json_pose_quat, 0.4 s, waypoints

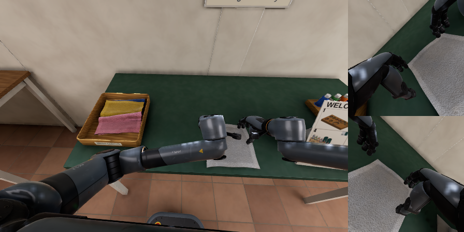R 499 -300 86, 1 1 -100, 99 14 1, 67, tips 16 5 124, 27 88 125, 6 89 125, -16 89 121. L 485 -121 88, -1 1 -100, -100 8 1, 67, tips 16 -5 123, 27 -89 124, 6 -89 124, -16 -89 121. Base. Head 4 50. Camera 127 5 630, 64 5 -77, 7 -100 0
{"right": {"position": [0.499, -0.300, 0.086], "rotation": [0.001, 0.656, 0.754, 0.007], "gripper": 0.067, "thumb": [0.016, 0.005, 0.124], "index": [0.027, 0.088, 0.125], "middle": [0.006, 0.089, 0.125], "ring": [-0.016, 0.089, 0.121]}, "left": {"position": [0.485, -0.121, 0.088], "rotation": [0.000, -0.678, 0.735, 0.005], "gripper": 0.067, "thumb": [0.016, -0.005, 0.123], "index": [0.027, -0.089, 0.124], "middle": [0.006, -0.089, 0.124], "ring": [-0.016, -0.089, 0.121]}, "base": [0.000, 0.000, 0.000], "head": [0.072, 0.873]}

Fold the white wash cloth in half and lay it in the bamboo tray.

{"right": {"position": [0.495, -0.336, 0.054], "rotation": [0.001, 0.657, 0.754, 0.007], "thumb": [0.017, 0.005, 0.124], "index": [0.028, 0.088, 0.125], "ring": [-0.017, 0.089, 0.121]}, "left": {"position": [0.481, -0.156, 0.056], "rotation": [-0.001, -0.678, 0.735, 0.003], "gripper": 0.068, "index": [0.028, -0.089, 0.124], "ring": [-0.017, -0.088, 0.121]}, "head": [0.073, 0.873]}
